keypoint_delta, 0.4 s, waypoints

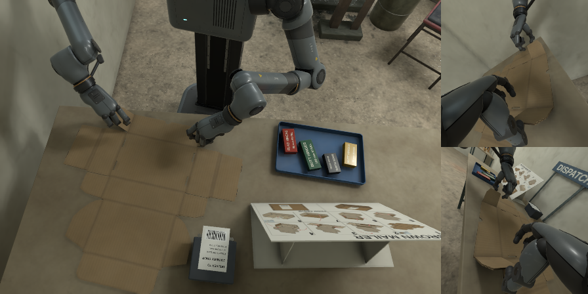R -302 854 499, 9 99 -9, 71 -13 -69, 32, tips 19 13 110, 27 81 113, 6 44 75, -13 41 66. L -9 858 439, -12 99 -5, 93 13 34, 34, tips 18 -12 111, 27 -81 113, 6 -44 75, -13 -40 67. Base. Camera 921, 4 90 43, 100 -5 0

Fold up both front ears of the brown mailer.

R532496505536498465521481469t501503502i501500500m500500499r500500500 L470495519454498482470483480t503495500i500500500m500500500r500500500 B500500500
